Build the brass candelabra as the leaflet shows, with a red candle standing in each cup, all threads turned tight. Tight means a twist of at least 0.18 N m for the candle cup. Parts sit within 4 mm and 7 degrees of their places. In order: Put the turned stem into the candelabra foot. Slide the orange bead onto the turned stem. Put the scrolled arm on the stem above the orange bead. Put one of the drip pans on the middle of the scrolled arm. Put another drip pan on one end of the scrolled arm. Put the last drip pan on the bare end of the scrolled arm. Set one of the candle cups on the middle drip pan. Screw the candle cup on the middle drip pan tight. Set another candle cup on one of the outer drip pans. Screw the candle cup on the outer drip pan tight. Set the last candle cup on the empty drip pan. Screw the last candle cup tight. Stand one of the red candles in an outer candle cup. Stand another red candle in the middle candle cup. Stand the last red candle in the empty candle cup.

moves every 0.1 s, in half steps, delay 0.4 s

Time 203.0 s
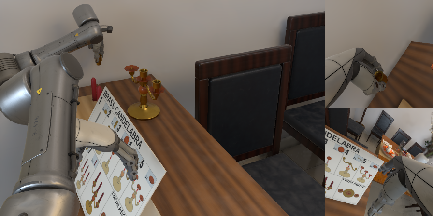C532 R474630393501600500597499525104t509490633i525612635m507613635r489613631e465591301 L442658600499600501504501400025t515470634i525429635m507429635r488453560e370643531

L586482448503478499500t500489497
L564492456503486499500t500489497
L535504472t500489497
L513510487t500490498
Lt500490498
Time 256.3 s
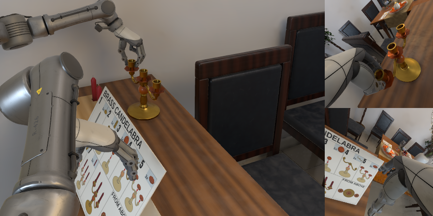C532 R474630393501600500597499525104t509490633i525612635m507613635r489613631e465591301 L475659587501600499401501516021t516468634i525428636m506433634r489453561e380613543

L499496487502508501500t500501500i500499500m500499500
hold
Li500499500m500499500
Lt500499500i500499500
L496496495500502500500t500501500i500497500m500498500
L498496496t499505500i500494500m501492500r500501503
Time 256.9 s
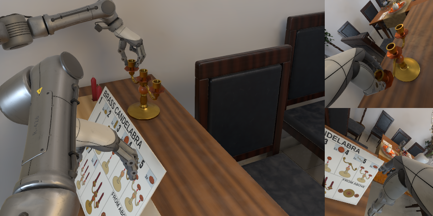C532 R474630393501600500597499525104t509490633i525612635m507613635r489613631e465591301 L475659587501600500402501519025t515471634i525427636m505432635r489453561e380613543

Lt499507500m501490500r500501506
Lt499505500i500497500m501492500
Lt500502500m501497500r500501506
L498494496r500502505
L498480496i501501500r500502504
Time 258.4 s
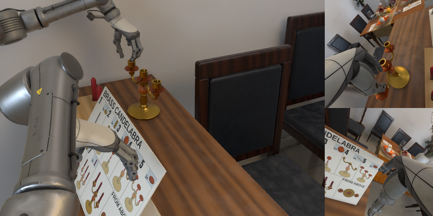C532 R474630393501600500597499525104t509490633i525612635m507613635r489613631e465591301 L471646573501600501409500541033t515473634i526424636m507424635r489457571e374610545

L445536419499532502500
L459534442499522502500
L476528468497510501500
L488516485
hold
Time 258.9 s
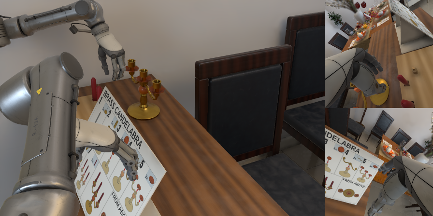C532 R474630393501600500597499525104t509490633i525612635m507613635r489613631e465591301 L458654549500600501427500568035t514475634i526424636m507423635r489457571e359616547

L498500496
hold
hold
hold
L498512499
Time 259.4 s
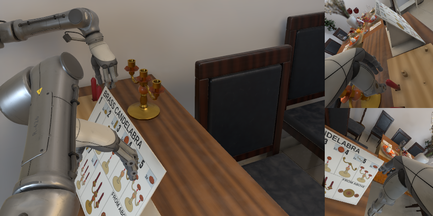C532 R474630393501600500597499525104t509490633i525612635m507613635r489613631e465591301 L453659543500600500432500573035t514475634i526424636m507423635r489457571e353619546

L499532497
L499562497
L498582496
L498578496
L497562498t500498500i500502500m500502500
L497542498t501495500i500506500m500505500
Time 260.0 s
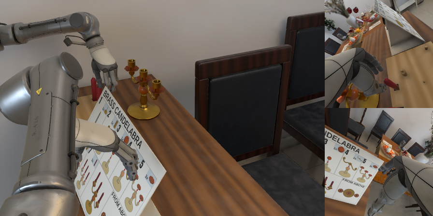C532 R474630393501600500597499525104t509490633i525612635m507613635r489613631e465591301 L453665543500600500432500573035t514475634i526424636m507423635r489457571e354620546

L499526497t501492500i500509500m500509500
L499510497500500500500t502490500i500511500m500511500
Lt501491500i500506500m500505500
Lt501497500i500505500m500505500
Lt500499499i500502499m500502499
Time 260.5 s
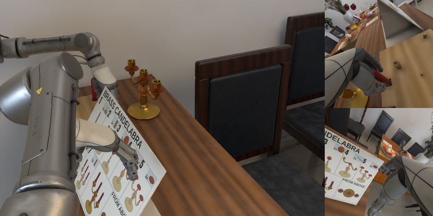C532 R474630393501600500597499525104t509490633i525612635m507613635r489613631e465591301 L453682543500600500432500573029t515472634i526427636m507426635r489457571e354629542

L499498497t500495498i499504498m500505498r500500498
Lt501490496i499505498m499505497r500500497
Lt501488497r500500497
Lt501489497m500505498r500500497
Lt501490497m500505498r500500497
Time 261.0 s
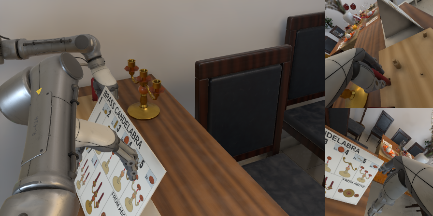C532 R474630393501600500597499525104t509490633i525612635m507613635r489613631e465591301 L453683543500600500432500573016t516467634i526436636m507434636r489457571e354630542

Lt500491497i499505498r500500497
L497494498t500491497r500500497
L498480499t500491497r500499497
L501462498t500490497i499505499r500499497
L513438499500492500500t500490497r500499497
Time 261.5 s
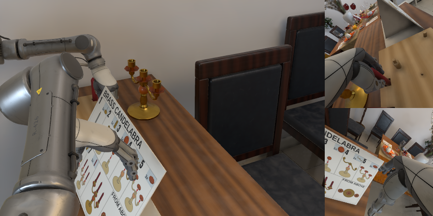C532 R474630393501600500597499525104t509490633i525612635m507613635r489613631e465591301 L453683543500600500432500573013t516464634i526436635m507434635r489457567e354630542

L525420497498484499500t500490498
L542412501498478499500t500490497r500499498
L557410501498476499500t500490497
L568412501499474497500t500490497r500498499
L572416499499474497500t500490497
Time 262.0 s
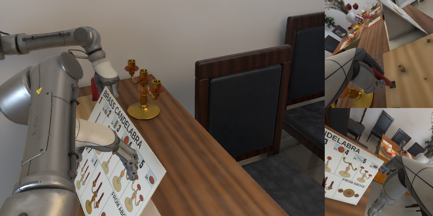C532 R474630393501600500597499525104t509490633i525612635m507613635r489613631e465591301 L455674543500600500429500571013t516465633i526436635m507435635r489455562e355627543

L573418497499476497500t500490497
L576418497500474496500t500490497
L579424496500472496500t500491497
L583432494500472496500t500491497
L579450492499474497500t500490497
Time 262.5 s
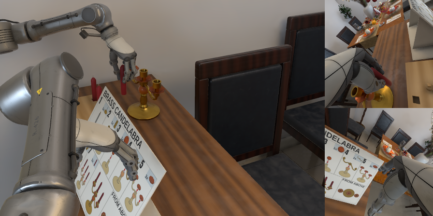C532 R474630393501600500597499525104t509490633i525612635m507613635r489613631e465591301 L473651544501600498415502552013t516465634i526436635m507435635r489453560e366619544

L570470491502478497500t500490497
L545498493502486497500t500490497
L519516496t499490497
L501516498t499490497
L497506498t499490497
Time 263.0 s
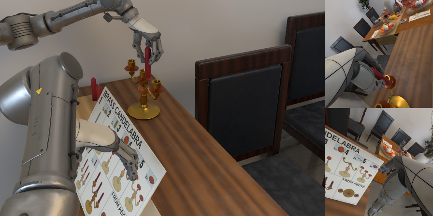C532 R474630393501600500597499525104t509490633i525612635m507613635r489613631e465591301 L495634543504600498405504530013t516465633i526436635m507435635r489453560e385612540

Lt499490497
Lt499491497
Lt499491497
Lt499491497
L498500499t499490498
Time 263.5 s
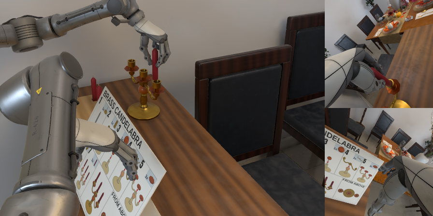C532 R474630393501600500597499525104t509490633i525612635m507613635r489613631e465591301 L499636543505600499404505526013t516465633i526436635m507435635r489453560e390613538

L498504499497500501500t499490498
L501508498t499490497
L503508499t499490497
L503508499t499490497
L503506499t499491497
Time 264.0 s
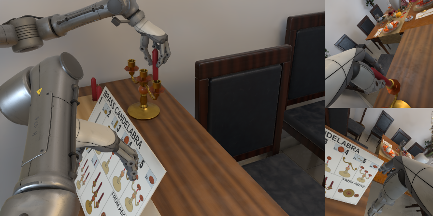C532 R474630393501600500597499525104t509490633i525612635m507613635r489613631e465591301 L499637543505600498404505526013t516465634i526436635m507435635r489453560e390613538

L501506498t499491497
L497508498t499491497
L495510497t499490497
L495508497t499490497
L497508498t499490497
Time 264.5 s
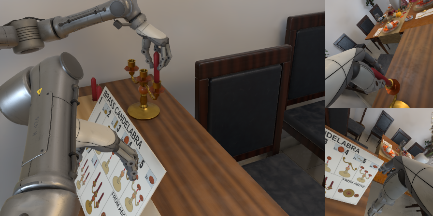C532 R474630393501600500597499525104t509490633i525612635m507613635r489613631e465591301 L500640543505600497404505526013t516465634i526436635m507435635r489453560e391614537

L498510496t499490497
L498510496t499490497
L497508498t498491497
L497504498t498491497
Lt498491497
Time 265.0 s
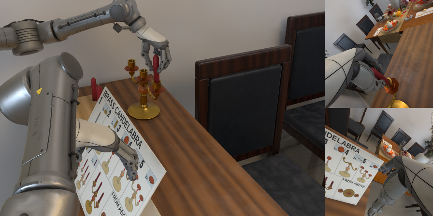C532 R474630393501600500597499525104t509490633i525612635m507613635r489613631e465591301 L500643543505600497404505526013t516465634i526436635m507435635r489453560e390615537

Lt498491498
L498500499t498491498
Lt498491498m500504499
Lt499496499i499502499m500502499
Lt500500499i500499500m500500499
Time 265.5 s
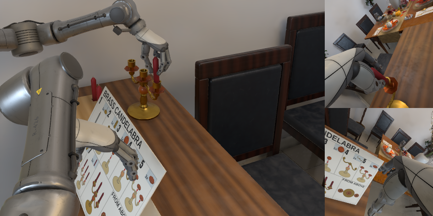C532 R474630393501600500597499525104t509490633i525612635m507613635r489613631e465591301 L500644543505600497404505526013t516465633i526436635m507435635r489453560e390616537

Lt500501500m500499500
Li500499500
Lt500501500i500499500m500499500
Lt500501500i500498500m500498500
Lt499506500i500494500m500494500r500501501
Lt499507500i500491500m500492500r500502505
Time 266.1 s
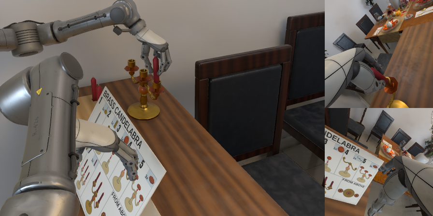C532 R474630393501600500597499525104t509490633i525612635m507613635r489613631e465591301 L500645543505600497404505526016t516466634i526435635m507434635r489453560e390616537

Li500493500m500494500r500503507
Lt500502500r500503507
Lr500501506
Lr500500504
hold
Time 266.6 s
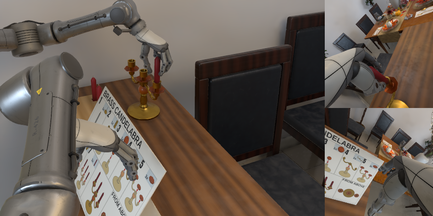C532 R474630393501600500597499525104t509490633i525612635m507613635r489613631e465591301 L500645543505600497404505526029t515472634i526428635m507427635r489455563e390616537

hold
L499488497r500500501
L499472497
L497446498
L497418498t500501500i500499500m500499500
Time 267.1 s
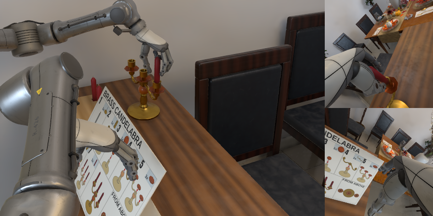C532 R474630393501600500597499525104t509490633i525612635m507613635r489613631e465591301 L500645543505600497404505526032t515473634i526426635m507425635r489457571e390616537

L494404498500504500500t500502500i500498500m500498500
L487406501500510500500
L468436508501518503500
L444474521501526503500
L425512528501530503500
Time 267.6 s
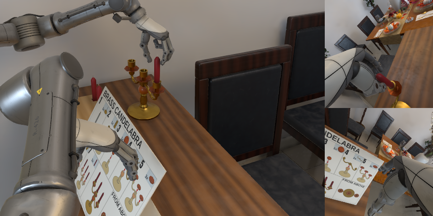C532 R474630393501600500597499525104t509490633i525612635m507613635r489613631e465591301 L500631543505600497404505527032t515473634i526425635m507425635r489457571e392611538

L414536530501530503500
L409552529501530503500
L412560526501530503500
L415564524501528503500
L415566524501526503500
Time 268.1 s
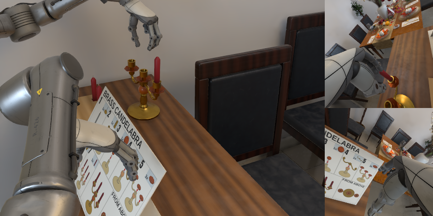C532 R474630393501600500597499525104t509490633i525612635m507613635r489613631e465591301 L487623548503600498411504546035t514475634i526424635m507423635r489457571e387604542

L415566521501526503500
L416568519502526501500
L420570517502526501500
L425570516502522504500e458514502
L442562512502516504500
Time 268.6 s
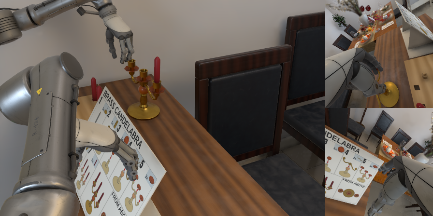C532 R474630393501600500597499525104t509490633i525612635m507613635r489613631e465591301 L464640555501600498426502567035t514475634i526424635m507423635r489457571e369610546

L466544504
L484526499
hold
L499500497500500500500
hold
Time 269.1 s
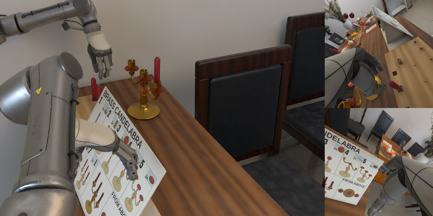C532 R474630393501600500597499525104t509490633i525612635m507613635r489613631e465591301 L446657560500600500440500580035t514475634i526424635m507423635r489457571e355615547

hold
L498506496
L498520496
L499548497
L499576497
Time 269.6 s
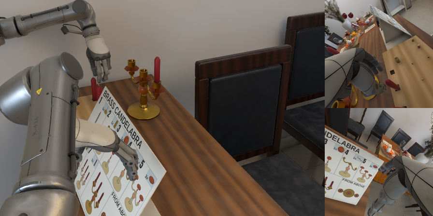C532 R474630393501600500597499525104t509490633i525612635m507613635r489613631e465591301 L445660560500600500441500580035t514475634i526424635m507423635r489457571e354616547

L498582496
L498568496
L498548496t500497501i500504500m500503501
L498532496t501494501i500508500m500506501
L498516499t501491500i500510500m500510500
